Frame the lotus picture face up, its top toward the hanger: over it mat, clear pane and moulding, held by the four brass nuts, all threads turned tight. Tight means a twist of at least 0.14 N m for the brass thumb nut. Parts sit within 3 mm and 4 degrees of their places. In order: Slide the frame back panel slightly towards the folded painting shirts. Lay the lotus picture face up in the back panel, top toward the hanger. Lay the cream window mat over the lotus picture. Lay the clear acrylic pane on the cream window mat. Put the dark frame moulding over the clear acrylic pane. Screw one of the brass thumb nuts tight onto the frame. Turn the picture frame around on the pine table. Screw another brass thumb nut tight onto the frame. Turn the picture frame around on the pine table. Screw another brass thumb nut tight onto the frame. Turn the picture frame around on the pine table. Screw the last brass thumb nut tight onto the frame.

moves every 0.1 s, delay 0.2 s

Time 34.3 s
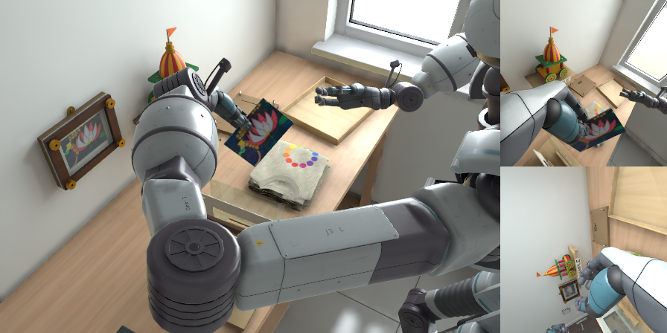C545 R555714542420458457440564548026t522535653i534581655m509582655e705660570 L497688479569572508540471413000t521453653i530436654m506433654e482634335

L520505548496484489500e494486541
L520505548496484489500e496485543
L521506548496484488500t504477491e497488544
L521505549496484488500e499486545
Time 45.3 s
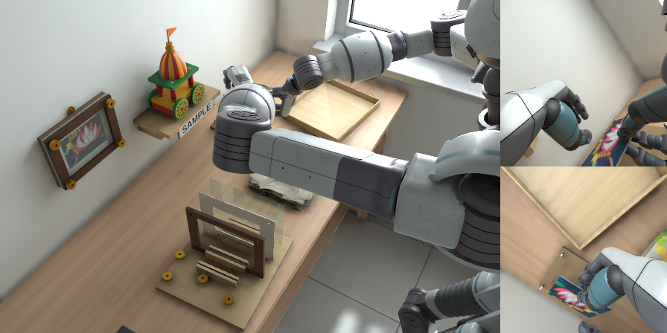C545 R506758590415534540529594483000t522547652i534565654m509565655e649686578 L486748591476582552535557426024t521464653i530420655m506420655e496670439

L499507502
hold
hold
R501501500 L501500500
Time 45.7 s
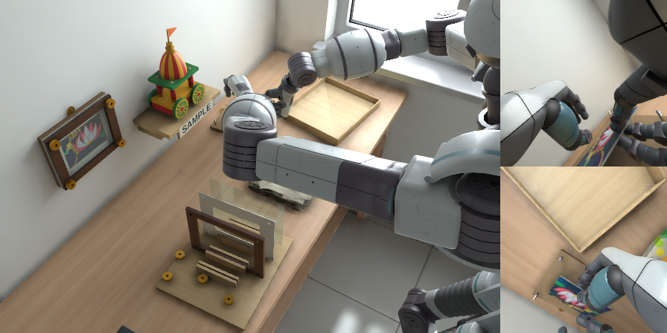C545 R506762591417542537536591478000t522547652i534565654m509565655e646686578 L486757593476582552535557426024t521464653i530420655m506420655e499678441

hold
hold
R500503500
R500506500
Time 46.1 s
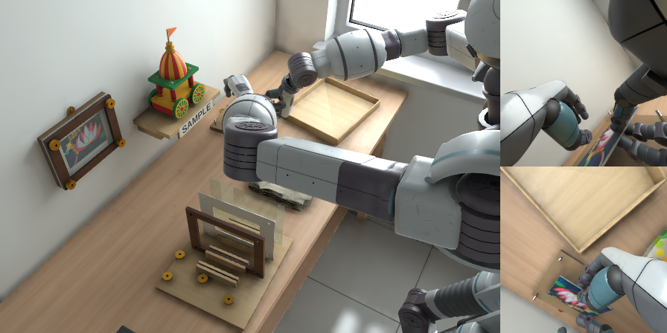C545 R506763591417542537537590478000t522547652i534565654m509565655e646686578 L486757593476582552535557426024t521464653i530420655m506420655e499678441

R500508500500500499500
R499507501499500497500
R499505501497500494500
R498502501496500491500
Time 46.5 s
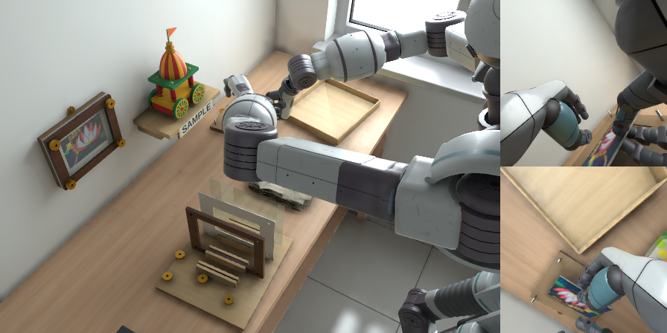C545 R506765591418543537537590478000t522547652i534565654m509565655e645687578 L486757593476582552535557426024t521464653i530420655m506420655e499678441

R498502502496499491500
R498503502496499492500
R498503504497500493500
R497501504497500495500
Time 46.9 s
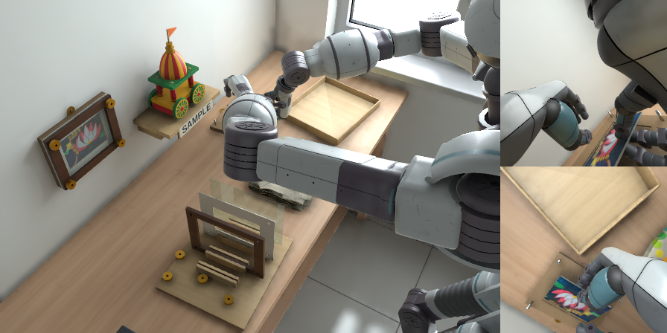C545 R506767591422553534546585474000t521548652i534565654m509565655e640687578 L486757593476582552535557426024t521464653i530420655m506420655e499678441

R497501504498500497500
R497500504499501498500 L500501500
R497501502501501498500t505523491i496488495m499486492 L500505500
R498501500502501498500 L500510500
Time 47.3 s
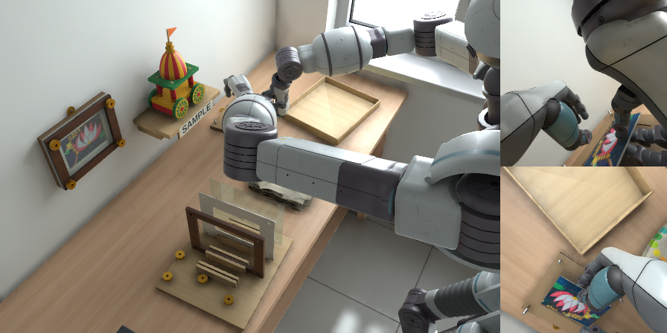C545 R505768593426560532553580471000t521548652i534565654m509566655e636686578 L486757593476582552535557426024t521464653i530420655m506420655e499678441

R498502498502501499500 L500515500
R498502498502501499500 L500517501
L500516501e505511503
R499500500 L500513500e504508502
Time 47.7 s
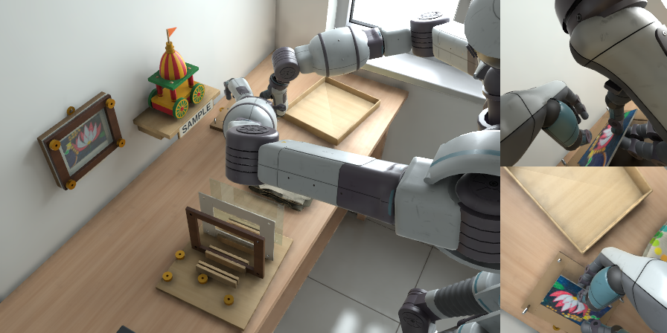C545 R504768593428560535554580473000t522548652i532565655m511565655e633687577 L486762593476582552535557426024t521464653i530420655m506420655e501683441

L499508500
L499504500
hold
hold
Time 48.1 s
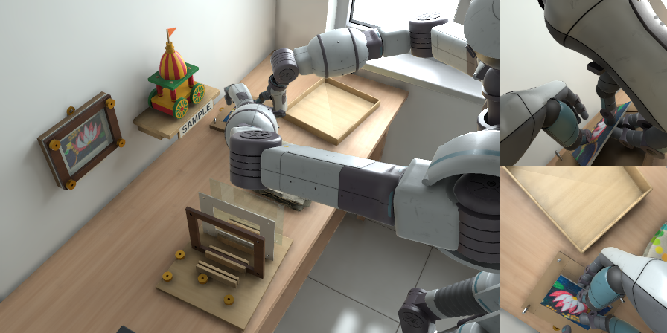C545 R504768593429560535554580473000t522548652i532566655m511565655e633687577 L486766593476582552535557426023t521463653i530420655m506420655e502685442

Lt500504501
hold
Rt503517494i499490496m497489494 Lt500505501
R498498501499500498500t501506498i500497499m499496498 L500502500
R497497501498500496500t500499500i499500500m501500500 L500503500t500506502
R497498501498500496500i499500500m501500500 L500504500
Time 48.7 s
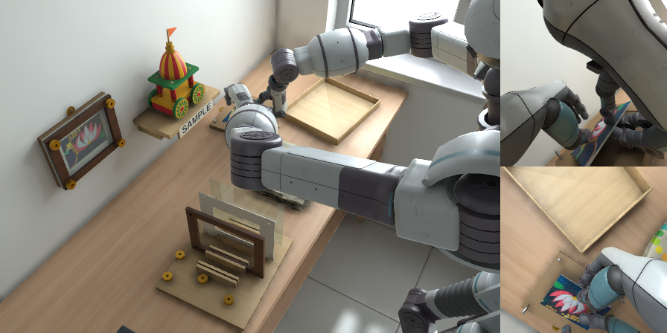C545 R504769592429561535554580473000t522548652i533566655m510565655e633687577 L486766593476582552535557426021t521462653i530420655m506420655e502686442

R498501500498500496500t500499500i499500499m500500499 Lt501507502
R500501500497500495500t500499500i500500499m500500499 L500505500
R502501500497500494500t500497500i499502499m500502499 L500505500t501509502
R503501499497500493500t500492500i500507499m500507498 L500506500
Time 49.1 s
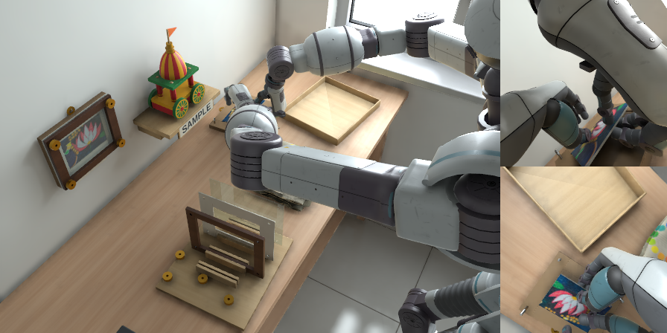C545 R503768592433567533560574470002t522546652i533569655m511568656e629686577 L486766593476582552535557426021t521461653i530420655m506420655e502686442

R504501498497500493500i500508499m500510498 L500506500t500510502
R505501498496500493500t499495501i501506500m499510499 L500507500
R505502498496500493500t499499501i501501501m499509500 L499508501t499511501
R505503499496500492500t499502501m498508502 L499508501
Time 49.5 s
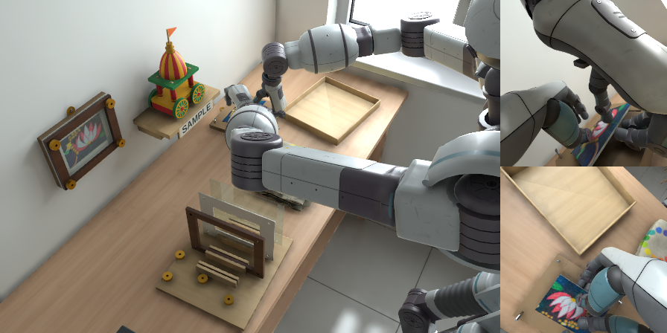C545 R505768592439573530566568468014t522540652i533575654m510572653e625686576 L486767593476582552535557426021t522462653i530420655m506420655e503686442

R504502498496500492500m498507502e487495498 L498508501t499510501
R503500499496500491500t500502500 L498506501t499503500
R502499499496500491500m499505503
R502500500497500493500m501497501 Lt499503501
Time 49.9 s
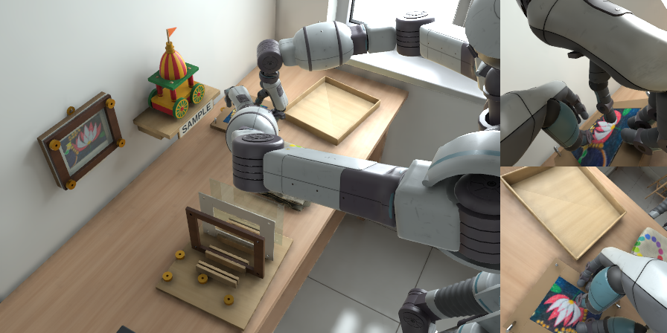C545 R507769590448581525573558464016t521541654i533575655m508578654e621685575 L486768593476582552535557426026t522466653i530420655m506420655e503688442

Rm501495500
Rm501495499
hold
Lt498507501
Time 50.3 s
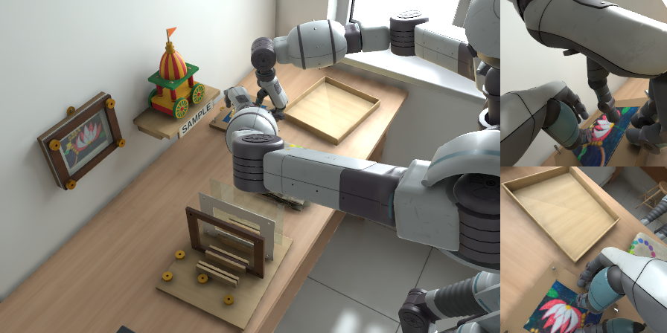C545 R508769590454586522577551462014t521541653i533575655m509577655e617684574 L485769593476582552535557426022t522462653i530420655m506420655e504688442

hold
R499501501 Lt498508501
R499502501
hold
R499501501 Lt499508502
hold
Lt499509502
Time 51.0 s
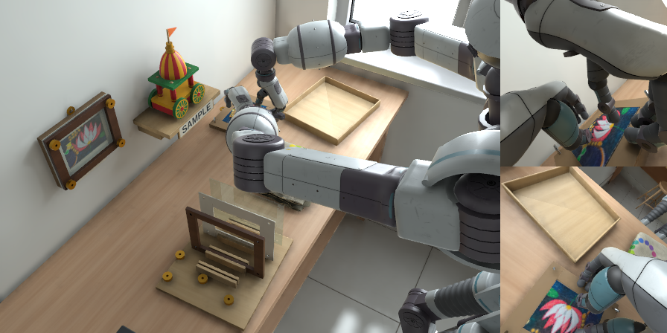C545 R508769590454586522577551462014t521541653i533575655m509575654e616684574 L486769593476582552535557426022t521463653i530420655m506420655e504688442

Rt500497500i500503500m500503500 L500501498
Rt500493500i500507500m500507500 L500496494
Rt500491500i500509500m500509500 L502488484t499509501
L504479473e474477476
Ri501507500 L508473463t500498499e470472469
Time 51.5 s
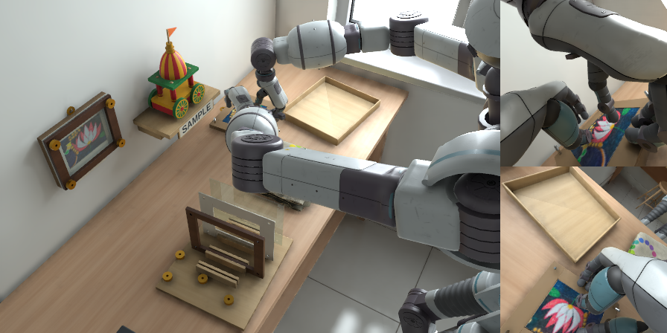C545 R508769590454586522577551462019t521539653i533577655m509578654e616684574 L486768592476582552535557426025t521466654i530420655m506420655e502687441

Rm500503501 L509473457500500500500t501494499e470472463
Ri501506501 L509473454500499501500t501493499e473475461
Rm500501500 L509474454500499500500e476476461
L508473455501499500500e478477461
